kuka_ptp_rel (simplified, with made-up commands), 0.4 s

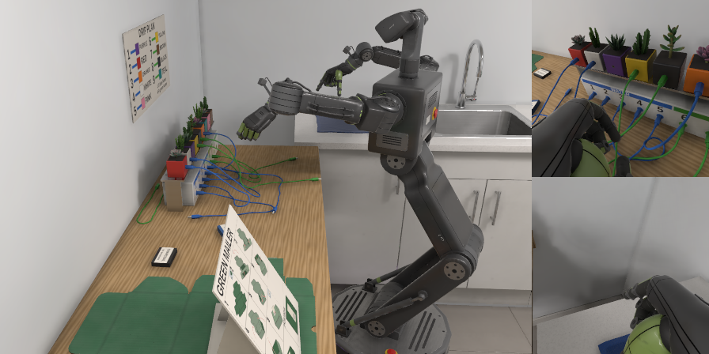R joints 64 86 -45 127 79 -66 68, 431 -294 201, 12 42 -90, 96 -26 1, 72, tips 15 -12 123, 15 106 124, 6 43 75, -10 40 67, -22 39 60. L joints 112 47 -112 118 61 -96 153, 508 256 145, 41 -11 -90, -26 -97 0, 9, tips 17 -30 107, 18 -64 108, 6 -43 74, -10 -40 66, -21 -39 60. Torso joints 433. Base. Camera -402 1703 764, 45 -79 -41, -87 -50 -1

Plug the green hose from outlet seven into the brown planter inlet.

R: PTP_REL {A1 0.05, A2 -0.18, A3 0.04, A4 0.04, A5 -0.12, A6 -0.20, A7 0.13}
R: GRIP(71.1)
L: PTP_REL {A1 -0.02, A2 0.12, A3 -0.03, A4 -0.02, A5 -0.05, A6 0.10, A7 -0.09}
L: GRIP(8.7)
SET_base({forward 0.0, left 3.4, turn_left 2.84})
